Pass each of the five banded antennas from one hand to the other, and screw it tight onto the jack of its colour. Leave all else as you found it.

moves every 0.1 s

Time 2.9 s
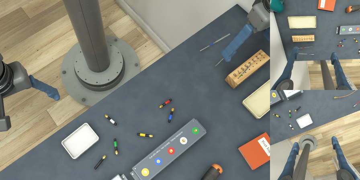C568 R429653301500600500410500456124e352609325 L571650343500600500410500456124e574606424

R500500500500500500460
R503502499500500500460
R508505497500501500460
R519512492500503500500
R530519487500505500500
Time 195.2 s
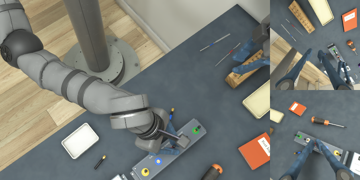C568 R524682280548586485466503406006e424640335 L568656333482598501485498401022e567610413

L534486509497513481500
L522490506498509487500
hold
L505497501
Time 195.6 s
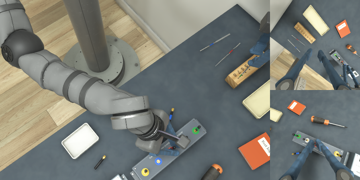C568 R524684280548586484467501406006e424641336 L576652335498600500473499404022e569608416

hold
hold
hold
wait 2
R500499500499500497500
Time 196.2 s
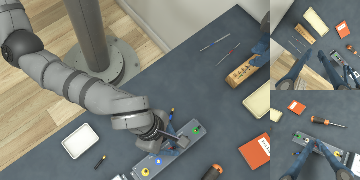C568 R524684280548586484467502406006e424641336 L577652336500600500472500404022e569608416

R500499500498500495500
R500499500496500491500
R500499500495500490500
R500501500496500491500
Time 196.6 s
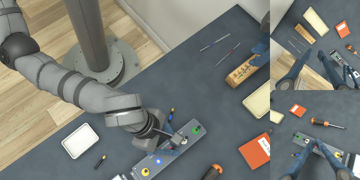C568 R524684280555582481467501406006e420645336 L577652336500600500472500404022e569608416

R500502500
hold
hold
R500501500
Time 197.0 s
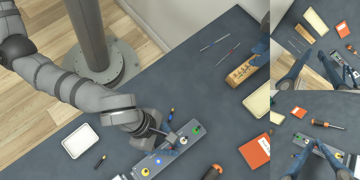C568 R524684280558579480467501406006e417648337 L577652336500600500472500404022e569608416

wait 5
R500501500
R500503500
R500504501
R500505501
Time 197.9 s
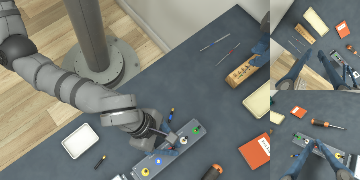C568 R524685280558579480467501406006e417648337 L577652336500600500472500404022e569608416

R500505501
R500504500
R500504500
hold
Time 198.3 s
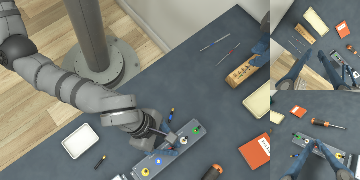C568 R524686280558579480467500406006e417649337 L577652336500600500472500404022e569608416

hold
R500502500500508500500
R500502499500517500500
R499502499500526500500
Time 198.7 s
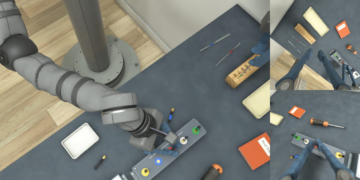C568 R524686280557579478464501407006e417649338 L577652336500600500472500404022e569608416

R499502499500532500500
R499502499501536499500
R498502499500538499500
R498502499500539499500
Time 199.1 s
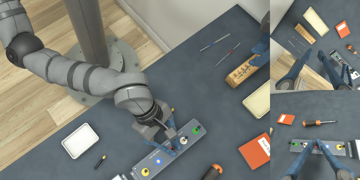C568 R524686279545579458432501427006e421653342 L577652336500600500472500404022e569608416

R498502499500539500500
R498502499501539500500
R498502500501539500500
R498502500500539500500
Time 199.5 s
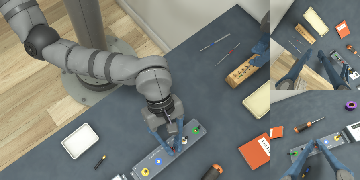C568 R523686279527579445410501456006e433652349 L577652336500600500472500404022e569608416

R498502500500538500500
R498502501499535500500
R498502501500530499510
R499502501499521499508
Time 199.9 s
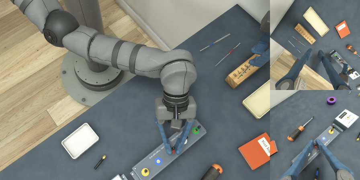C568 R523686279502579439400500497006e447644355 L577652336500600500472500404022e569608416

hold
R500501501500505500500
hold
hold
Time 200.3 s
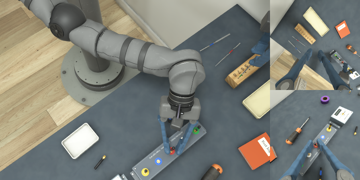C568 R523687279496579439400501508014e451640356 L577652336500600500472500404022e569608416

hold
hold
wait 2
R500502500507500500500
R500504500515499500500
